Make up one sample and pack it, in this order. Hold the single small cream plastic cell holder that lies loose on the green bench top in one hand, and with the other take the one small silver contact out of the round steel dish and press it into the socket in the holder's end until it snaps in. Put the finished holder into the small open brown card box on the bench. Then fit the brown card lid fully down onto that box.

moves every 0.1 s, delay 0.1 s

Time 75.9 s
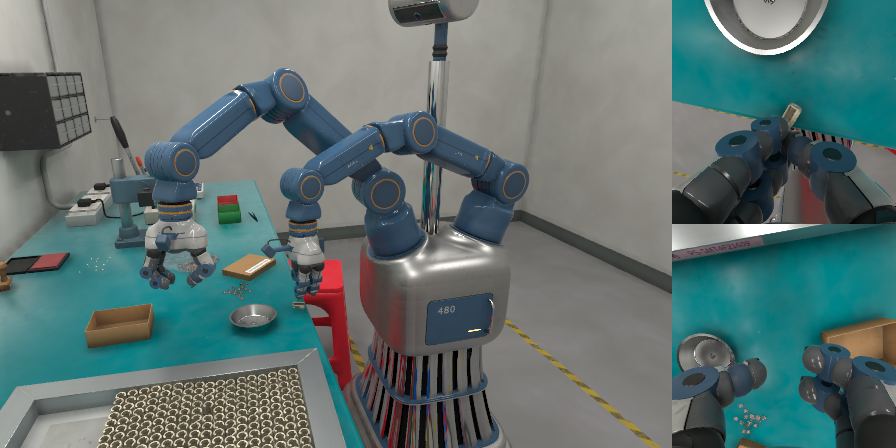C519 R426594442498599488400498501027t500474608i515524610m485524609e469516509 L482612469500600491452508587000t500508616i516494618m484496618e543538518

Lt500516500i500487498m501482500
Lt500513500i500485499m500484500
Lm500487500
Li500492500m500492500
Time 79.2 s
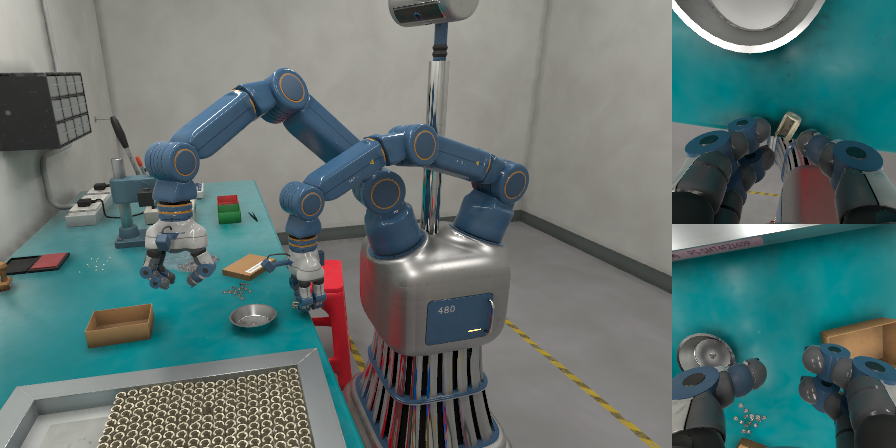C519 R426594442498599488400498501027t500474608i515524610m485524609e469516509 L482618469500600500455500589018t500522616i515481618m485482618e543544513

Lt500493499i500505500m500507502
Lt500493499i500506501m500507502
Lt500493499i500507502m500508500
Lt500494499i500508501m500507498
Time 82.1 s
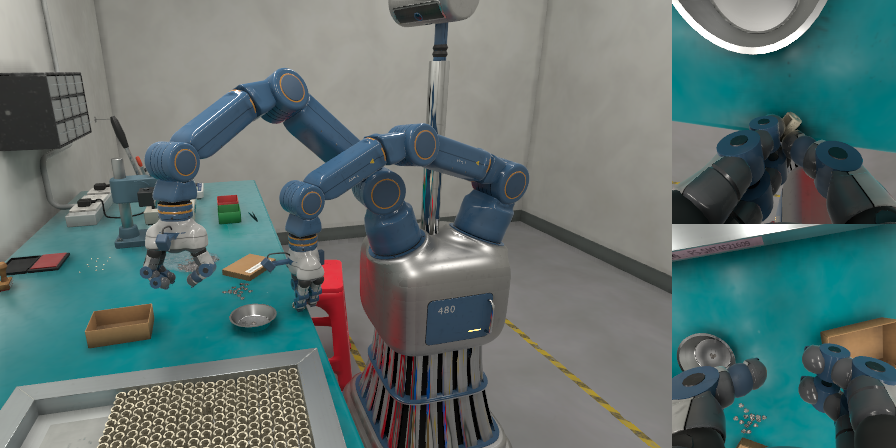C519 R426594442498599488400498501027t500474608i515524610m485524609e469516509 L482618469499600499454500589000t500510615i516491620m485496618e543544513

Lt500502500i500498497m500498501
Lt500503500i500496497m500497501
L500501501t500503500i499498496m500496502
L500499501t500510500i499487498m500492502
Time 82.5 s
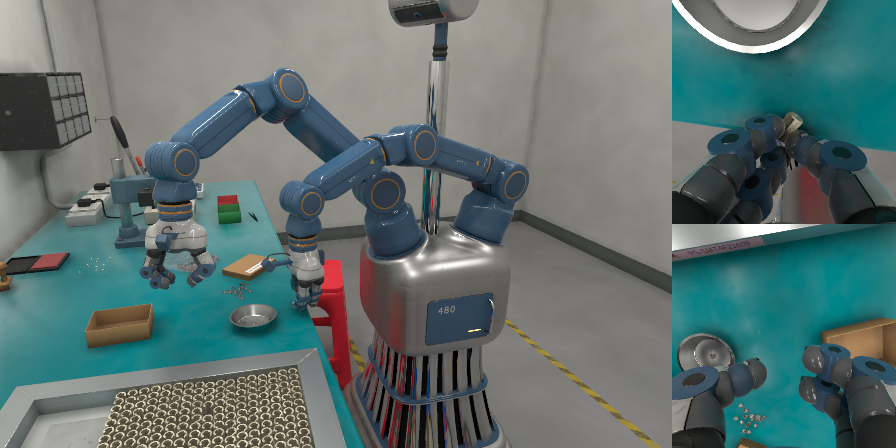C519 R426594442498599488400498501027t500474608i515524610m485524609e469516509 L482618469500600500454500589000t500513615i517491617m485495618e543544513

L500495500t500516500i498482499m500482499
L500489500t500512500i499486501m500483499
L500485500t500505501i499493502
L500481500i500498501
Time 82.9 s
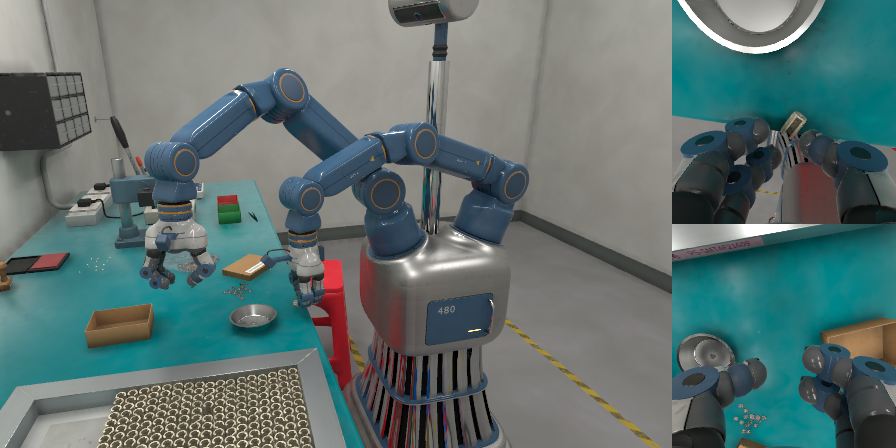C519 R426594442498599488400498501027t500474608i515524610m485524609e469516509 L482615469500600500454500589022t500525615i515477616m485485618e543543513

L500480500
L500487500t500499500m500497500
hold
hold
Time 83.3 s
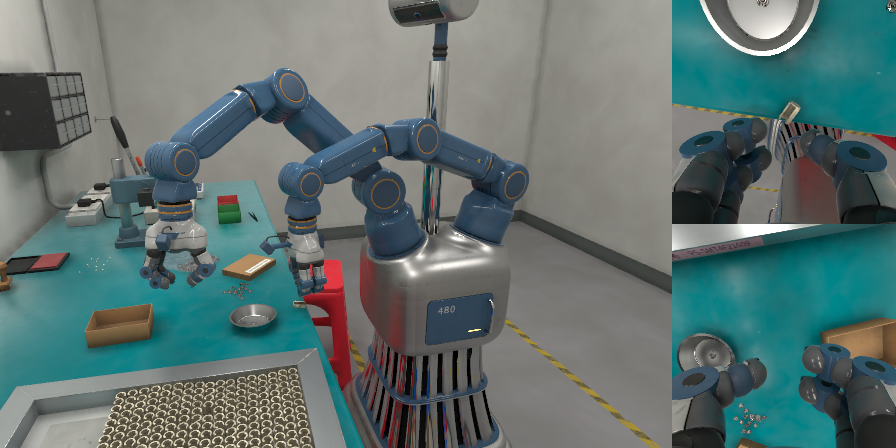C519 R426594442498599488400498501027t500474608i515524610m485524609e469516509 L482609469500600500454500589025t500525616i515477617m485477618e544541513

hold
hold
hold
Lt500507503i500494503m500493502
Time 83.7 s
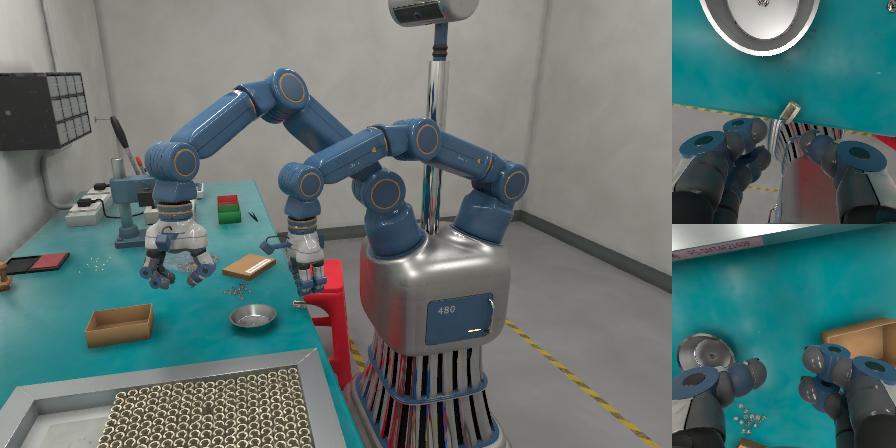C519 R426594442498599488400498501027t500474608i515524610m485524609e469516509 L482609469500600500454500589025t500525616i515477617m485477618e544541513

Lt500522505i500478505m500480504
Lt500537503i500467504m500465503
Lt500539498i500463500m500464500
Lt500529495i500469496m500469496
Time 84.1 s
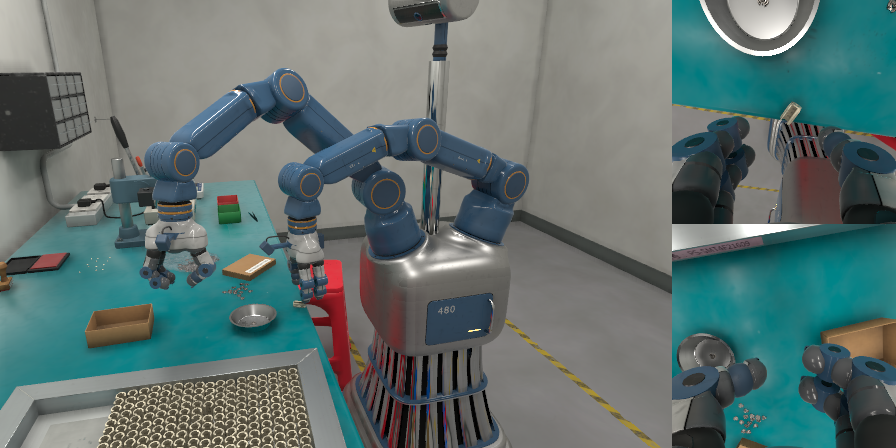C519 R426594442498599488400498501027t500474608i515524610m485524609e469516509 L482609469500600500454500589084t500555621i515449623m485449622e544541513

hold
Lt500508497i500491496m500489496
Lm500495498
Lt500500499i500501499m500500499
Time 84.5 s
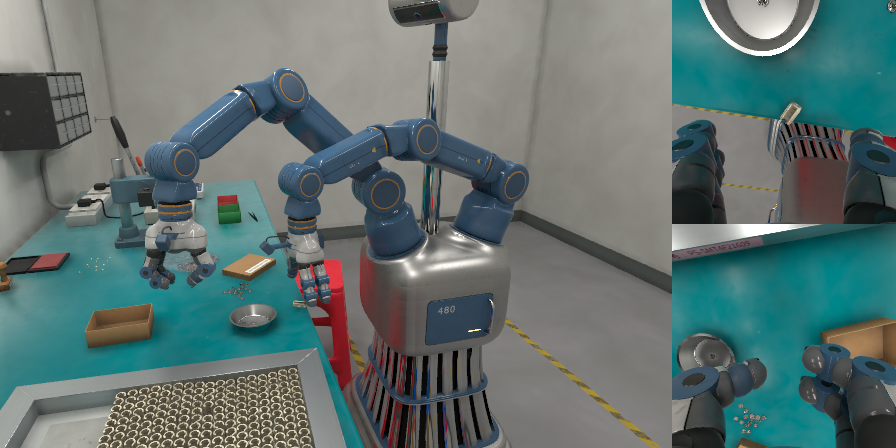C519 R426594442498599488400498501027t500474608i515524610m485524609e469516509 L482609469500600500454500589115t500571616i515431619m485431618e544541513

L500502500500502500500t500492500i500507499m500507500
L500505501500504500500t500488500i500510499m500511500
L501506501500505500500t500489499i500510499m500510499
L501505501500505500500t500490499i500509499m500509499
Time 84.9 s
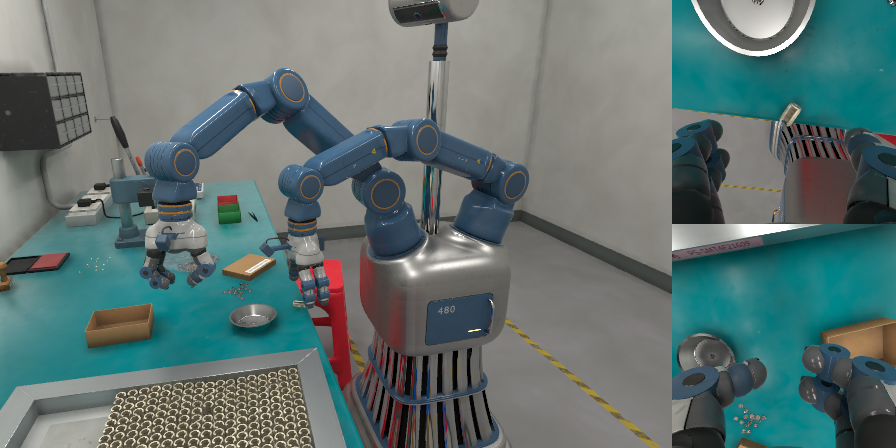C519 R426594442498599488400498501027t500474608i515524610m485524609e469516509 L482611469500600500459500591098t500561616i515441618m485440618e544541513

L500505501500505500500t500489499i500510499m500510499
L500505501500505500500t500488499i500511499m500511499
L500505500500505500500t500488497i500512497m500512497
L501505500500505500500t500487494i500513495m500512495
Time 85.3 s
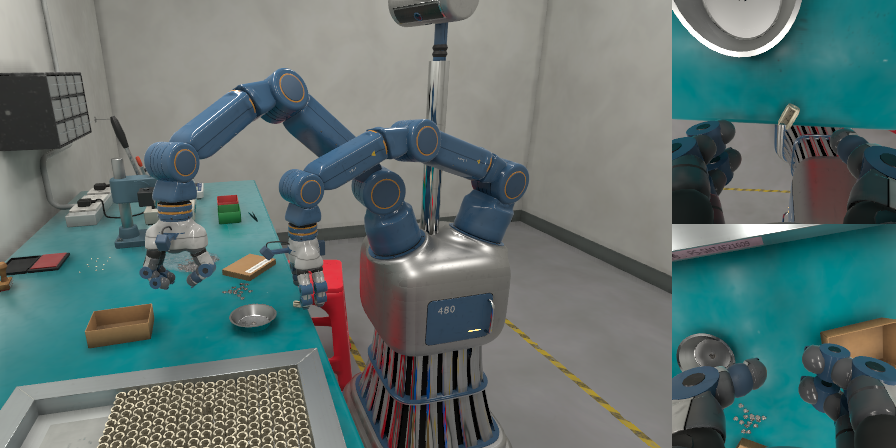C519 R426594442498599488400498501027t500474608i515524610m485524609e469516509 L482613469500600500466500594073t500548615i515453616m485452617e544541513

L501505500500505500500t500487493i500513493m500513493
L500505501500504500500t500488494i500513494m500513494
Lt500488497i500512497m500512497
Lt500489499i500511499m500512499
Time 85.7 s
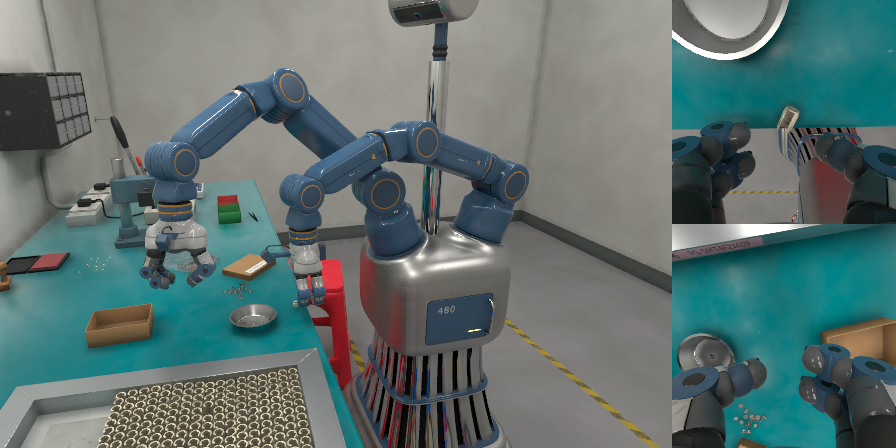C519 R426594442498599488400498501027t500474608i515524610m485524609e469516509 L482615470500600500472500596047t500535609i515466610m485465610e544542512

Lt500494499i500506499
Lt500494499i500506499m500506499
Lt500498499i500502499m500502499
Lt500495498i500504498m500504498
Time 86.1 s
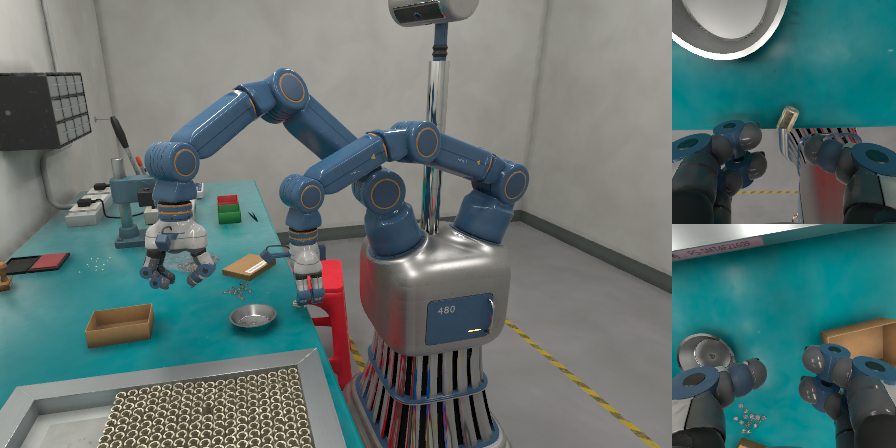C519 R426594442498599488400498501027t500474608i515524610m485524609e469516509 L482615470500600500472500596028t500526607i515475609m485475609e544542512

Lt500499500i500501500m500501500
Lt500497499i500503499m500503499
Lt500500501i500501501m500501501
Lt500499500i500501500m500501500
Lt500496498i500503499m500504498
Lt500500501i500500501m500501500
Lt500498500i500502500m500502500
Lt500502502i500500501m500499501
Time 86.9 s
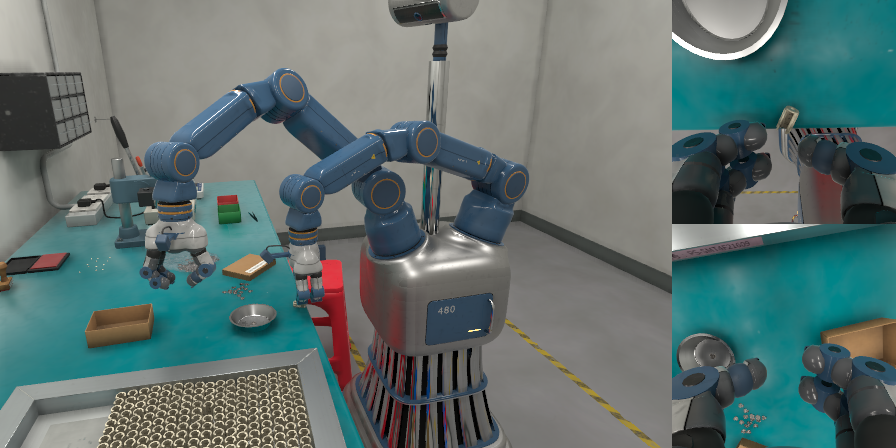C519 R426594442498599488400498501027t500474608i515524610m485524609e469516509 L482615470500600500472500596023t500523608i515478609m485478609e544542512

hold
hold
Lt500501500
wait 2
L500505500
L500509500
L500510500
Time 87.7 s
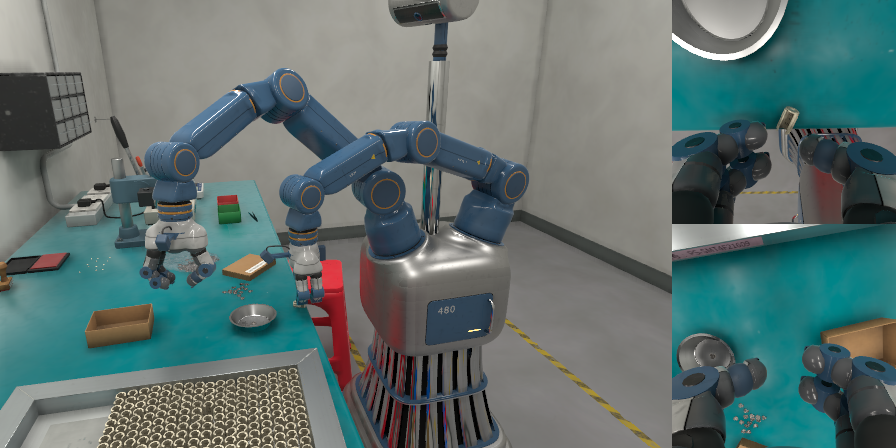C519 R426594442498599488400498501027t500474608i515524610m485524609e469516509 L482616470500600500472500596024t500524608i515478609m485478609e544543512

L500509500
L501508500
L500506500
L500504500
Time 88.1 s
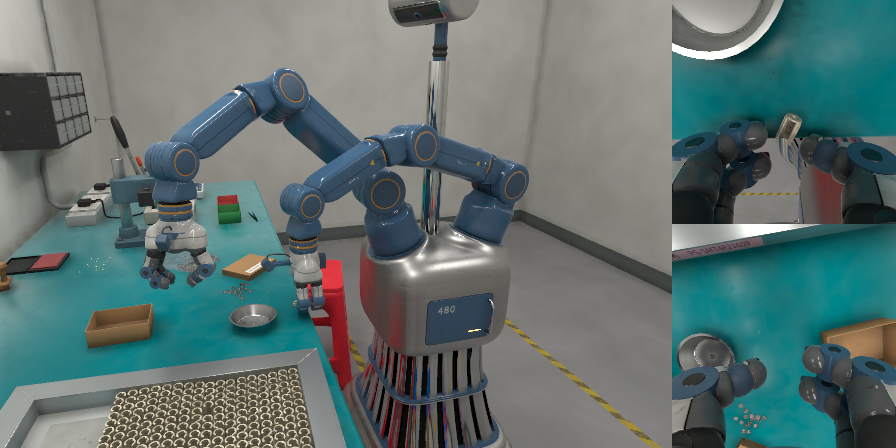C519 R426594442498599488400498501027t500474608i515524610m485524609e469516509 L483620470500600500472500596024t500524608i515478609m485478609e543544512

L500502500
L500502500500501500500
hold
hold
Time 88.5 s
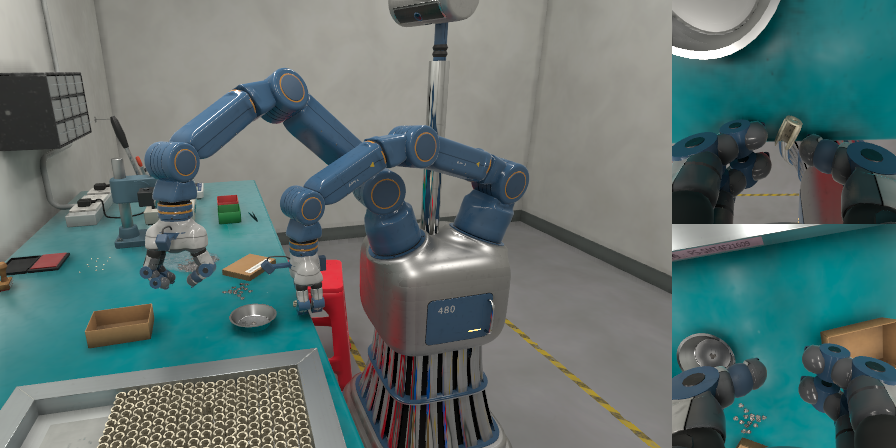C519 R426594442498599488400498501027t500474608i515524610m485524609e469516509 L482621470500600500472500596023t500524607i515478609m485478609e543544512

Lt500496501i500505500m500505500
hold
Lt500496501i500505500m500505500
Lt500495500i500505500m500505500
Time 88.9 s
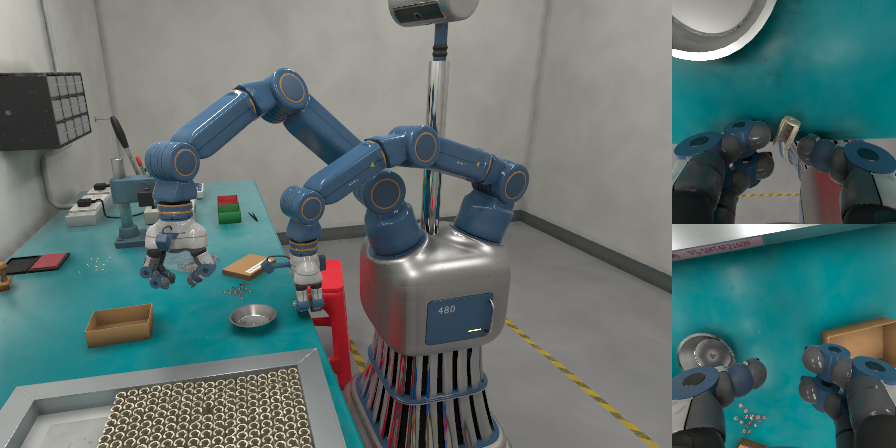C519 R426594442498599488400498501027t500474608i515524610m485524609e469516509 L482621470500600500473500596017t500521608i515482610m485482609e543544512

Lt500495500i500505500m500505500
Lt500495500i500506501m500505501
Lt500495500i500507502m500506503
Lt500495500i500507501m500507502
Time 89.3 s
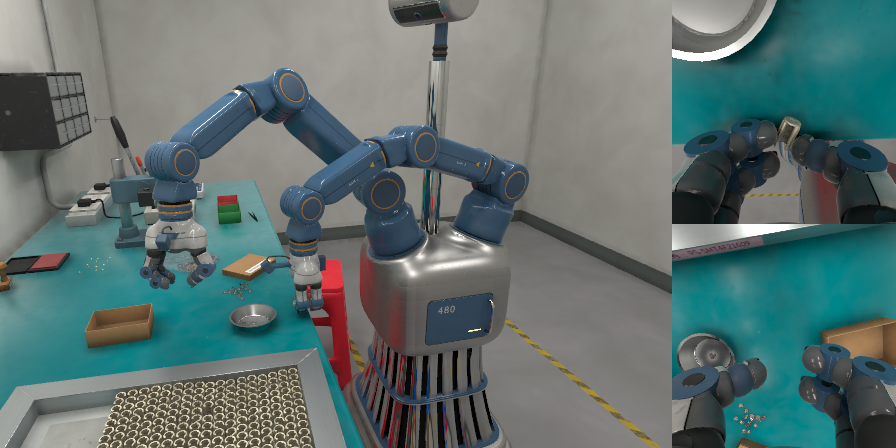C519 R426594442498599488400498501027t500474608i515524610m485524609e469516509 L482621470500600500473500596008t500517608i515486611m485486610e543544512

Lt500501500i500501499m500507500
Lt500499499i500502499m500502498
Lt500497498i500503498m500501498
Lm500500498
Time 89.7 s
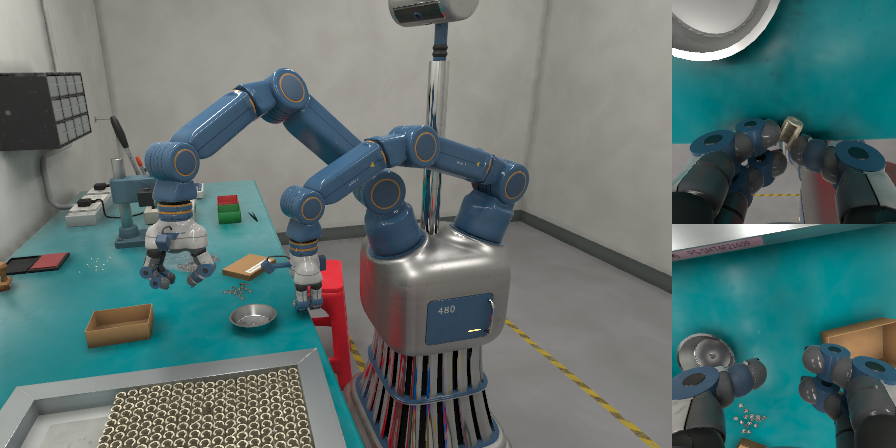C519 R426594442498599488400498501027t500474608i515524610m485524609e469516509 L482621470500600500472500596004t500516608i515488611m485492611e543544512

hold
Lt500497498
hold
hold
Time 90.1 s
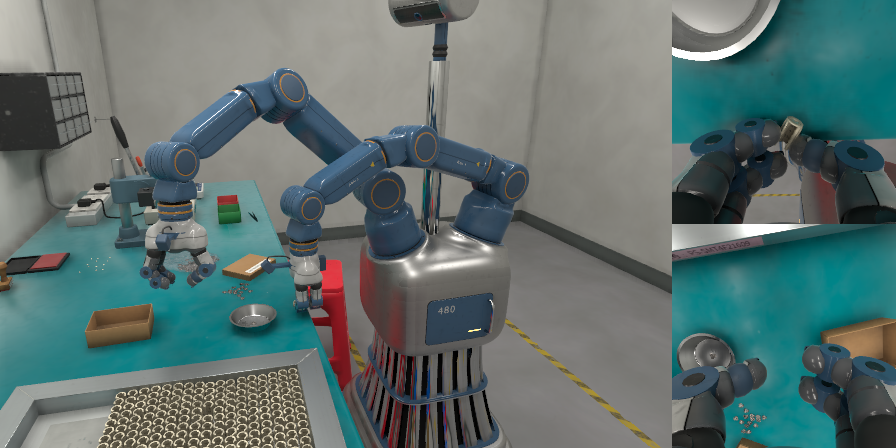C519 R426594442498599488400498501027t500474608i515524610m485524609e469516509 L482621470500600500472500596003t500516608i516488611m485492609e543544512

Lt500495496i499505496m500502498
Lt500491493i499509494m500505496e503500497
Lt500489492i499511493m500507495
L500501500e504501494
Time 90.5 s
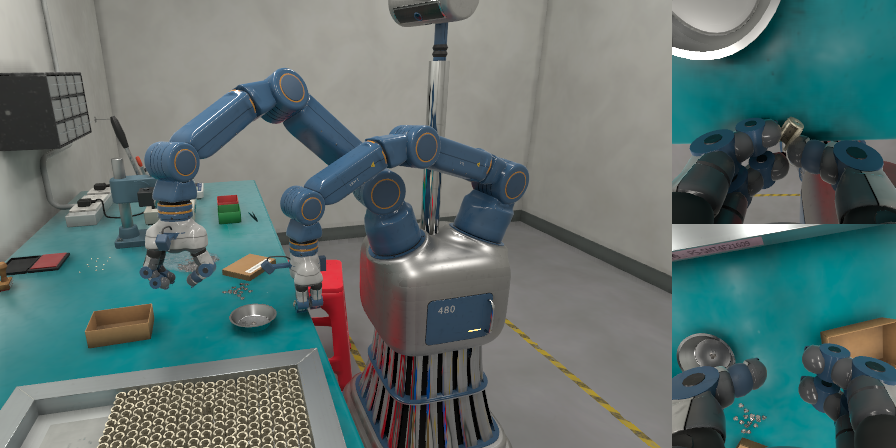C519 R426594442498599488400498501027t500474608i515524610m485524609e469516509 L482621469500600500472500596000t500513606i516489610m485494607e544544511

L500499500t500493495i498510493m500503498e504500494
L500497500i497511492m500502499
L498494499i496511493
L497492498m500502500
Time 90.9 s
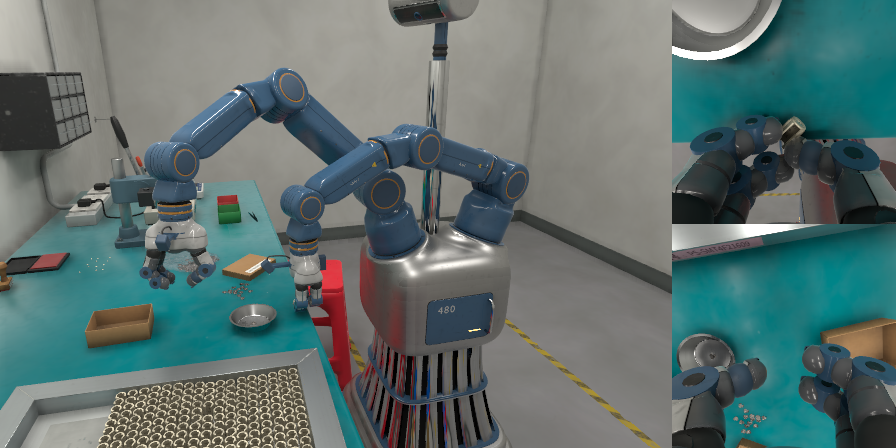C519 R426594442498599488400498501027t500474608i515524610m485524609e469516509 L482619469500600500472500596000t500512606i518490610m485498606e545544509

L496493496
L495492495
L494492494t500491494i495512493m500503499
L496494495
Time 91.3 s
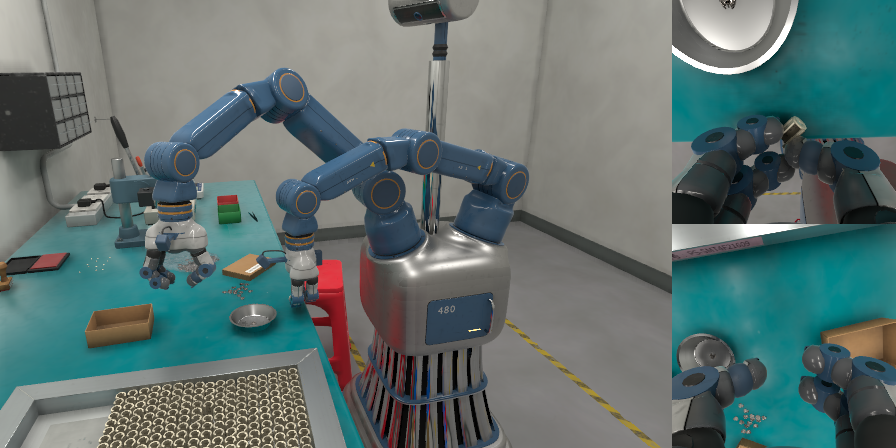C519 R426594442498599488400498501027t500474608i515524610m485524609e469516509 L480616468500600500472500596000t500512606i518490611m485498606e544547509

L498497497
Lt500490493i494513491m500503498
hold
L500499500
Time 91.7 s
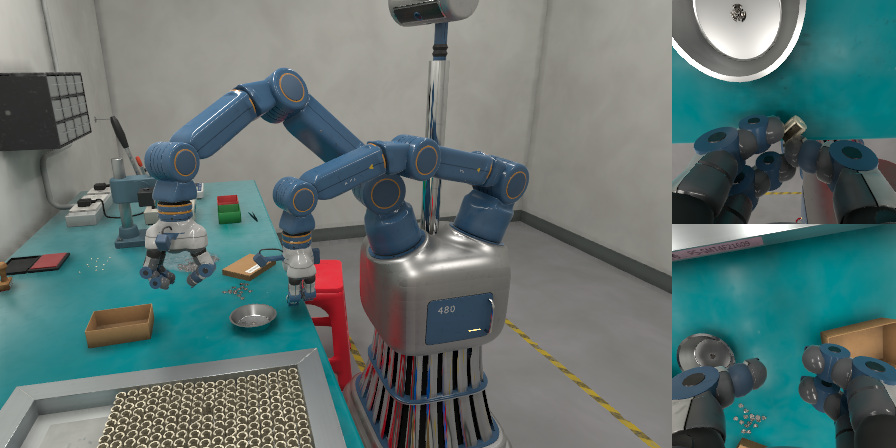C519 R426594442498599488400498501027t500474608i515524610m485524609e469516509 L479615466500600500472500596000t500512607i518491611m484499607e543550508

L500497499500499502500t501489492i494513490m500504497
L501492497499497505500
L501487494499495508500
L501482491499493512500t501489491i493514489
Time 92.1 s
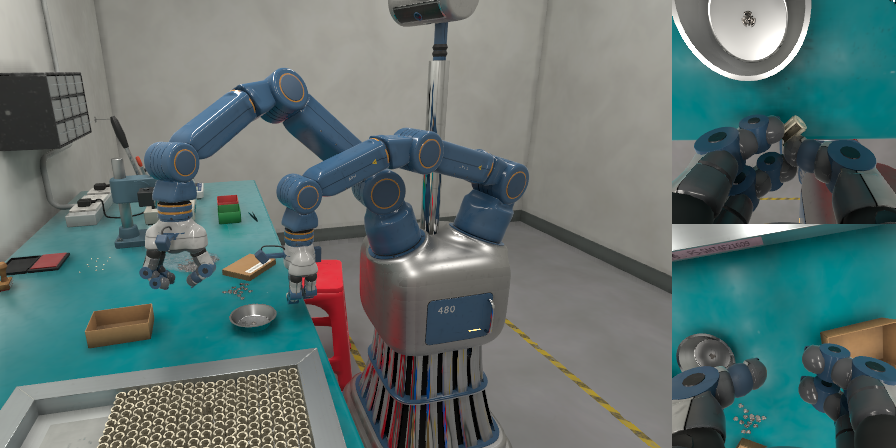C519 R426594442498599488400498501027t500474608i515524610m485524609e469516509 L479613465495600499469499595000t500511608i518491612m484500607e545546508

L501482489499492514500
L501484489499491514500
L501487489499491515500
L501490489499492515500
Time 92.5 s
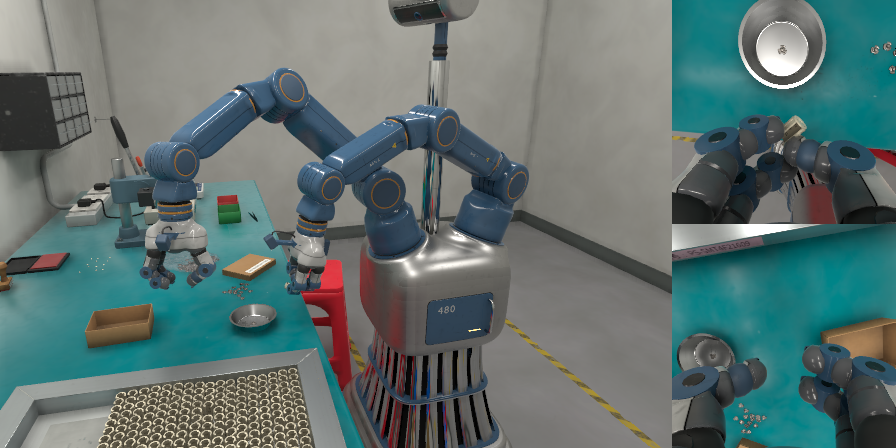C519 R426594442498599488400498501027t500474608i515524610m485524609e469516509 L480605460472596495457492590000t500511608i518491612m484500606e555531506

L502493489499491515500
L502496489499491515500
L502497488498491515500
L502499488498491514500t501489491i492514489m501503497
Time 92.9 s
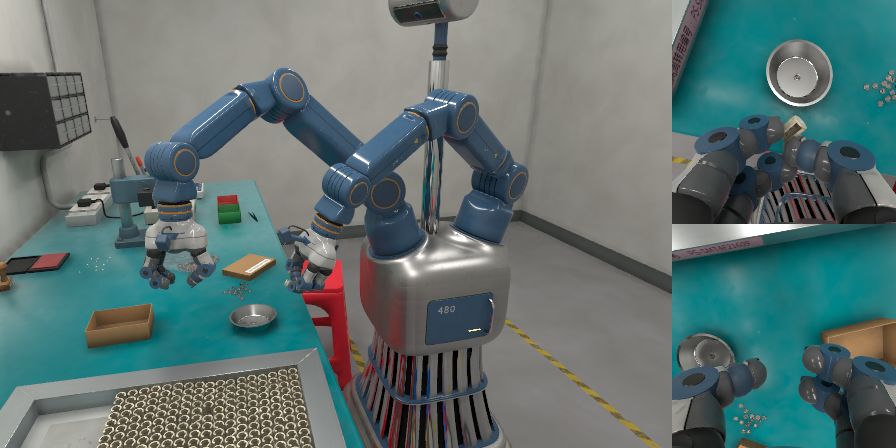C519 R426594442498599488400498501027t500474608i515524610m485524609e469516509 L481603455454588489449484584000t500511608i518491612m484500606e562525504

R503500502500503500500 L501500489499492514500
R510501506501510499500 L501500488499492515500
R516502508502515499500 L502500488499491515500t501489491i491514488
R517503509502517499500 L502500488499491515500t501489491
